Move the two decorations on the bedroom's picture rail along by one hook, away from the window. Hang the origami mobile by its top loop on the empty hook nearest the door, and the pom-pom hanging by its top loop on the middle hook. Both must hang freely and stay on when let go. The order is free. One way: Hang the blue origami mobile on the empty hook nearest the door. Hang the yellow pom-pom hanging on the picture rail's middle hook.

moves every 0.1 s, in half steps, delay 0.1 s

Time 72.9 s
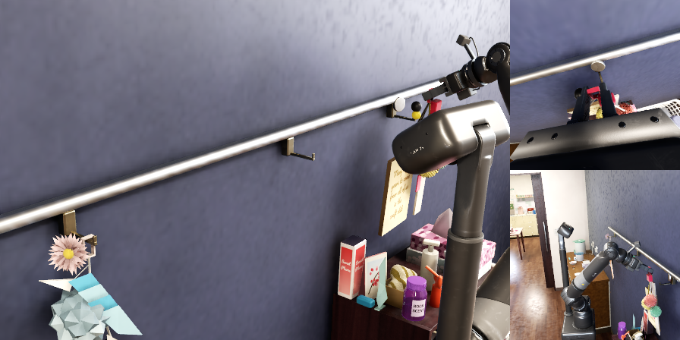C519 R611595685441551563569492572020e660642585

R426476398e513478443
R421488395498498498508e515482442
R419496394497498495500e511484443
R415500394497498495500e506482448
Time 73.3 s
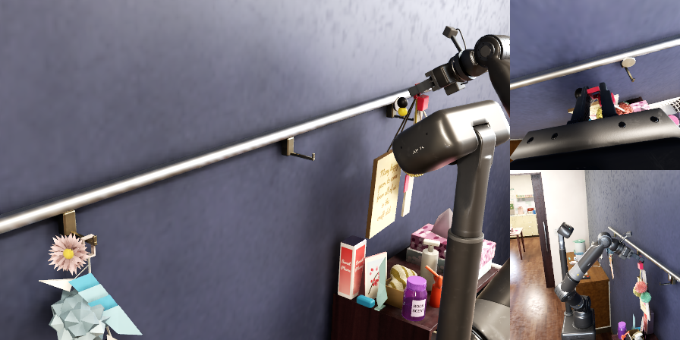C519 R597590664441553562569492572019e662638573

R417500394496498497500e502482449
R415500392496498497500e497480453
R415502392499498496500e492478458
R417502394499496496500e487478461
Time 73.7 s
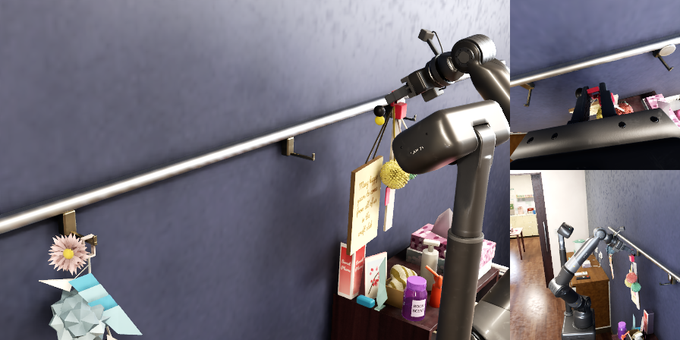C519 R578590641442556560568491573019e662633562

R417506396496496497500e485476464
R418514398496498497500e484478466
R421530405e490484469
R429548417498498498508e497492475
